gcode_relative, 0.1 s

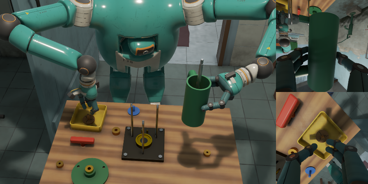R 370 -203 78, -8 -6 -99, -81 -58 10, 22, tips 0 -21 146, 12 19 147, -12 17 147. L 574 180 311, 36 -91 -22, 93 37 0, 67, tips 0 43 145, 12 -40 146, -12 -42 147. Base. Camera 1347 -26 1049, -74 1 -67, 3 100 -1

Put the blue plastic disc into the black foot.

T1 G91 G1 X-5.6 Y22.2 Z2.9 A0.0 B-0.1 C2.3 S19.9
T2 G91 G1 X0.0 Y0.0 Z0.0 A0.0 B0.0 C0.0 S52.0
